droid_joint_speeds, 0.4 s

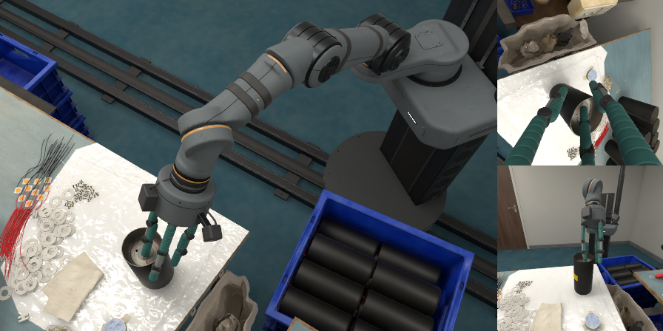R joints 5 -27 51 47 -12 58 36, 804 239 910, 47 25 -85, 40 79 46, 51. Torso joints 627. Base. Camera 754 576 1782, -18 -46 -87, -93 37 0

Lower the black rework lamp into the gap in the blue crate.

[0.02, -0.02, 0.00, 0.02, 0.02, -0.03, 0.01, 0.91, 0.000, 0.000, 0.000, 0.000]
